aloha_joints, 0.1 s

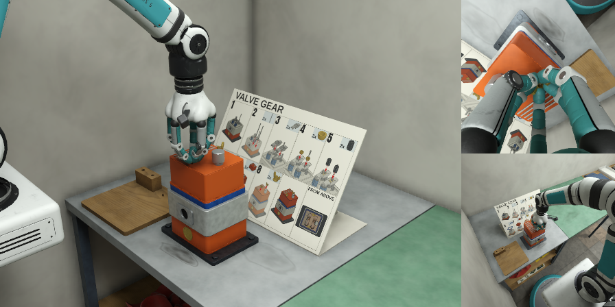R joints 2 14 118 0 48 -82, 512 -12 229, 0 0 -100, 16 99 0, 9, tips 0 -8 146, 11 -5 145, 10 12 147, -8 13 147, -10 -3 148. Torso joints 744. Base. Camera -161 -920 755, 59 69 -42, 75 -66 -1
[0.027, 0.252, 2.055, -0.003, 0.835, -1.436, 0.06, 0.000, -0.008, 0.146, 0.011, -0.005, 0.145, 0.010, 0.012, 0.147, -0.008, 0.013, 0.147, -0.010, -0.003, 0.148, 0.744, 0.000, 0.000, 0.000]

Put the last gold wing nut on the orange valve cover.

[0.026, 0.253, 2.058, -0.004, 0.833, -1.063, 0.00, 0.000, 0.000, 0.142, 0.001, 0.000, 0.140, -0.001, 0.002, 0.139, 0.000, 0.002, 0.140, 0.005, 0.002, 0.139, 0.744, 0.000, 0.000, 0.000]
